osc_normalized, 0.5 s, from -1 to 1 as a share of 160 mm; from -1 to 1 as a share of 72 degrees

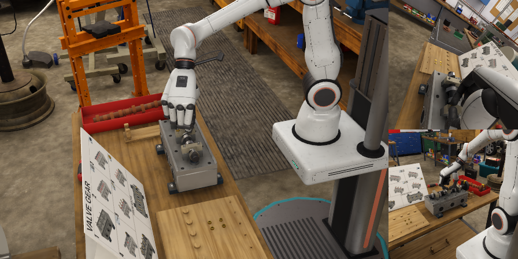R 520 -4 152, -2 0 -100, 42 91 0, 0, tips 24 53 154, 26 78 157, 9 62 103, -14 58 92, -30 56 83. Base. Camera 758 1172 958, -17 -81 -56, -97 24 -5

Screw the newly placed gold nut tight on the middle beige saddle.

[-0.011, -0.008, 0.005, -0.003, 0.002, -0.530, 1.00, 0.000, 0.013, -0.003, 0.002, -0.009, -0.005, 0.001, 0.008, -0.026, -0.005, 0.003, -0.021, -0.003, 0.008, -0.012, 0.000, 0.000, 0.000]
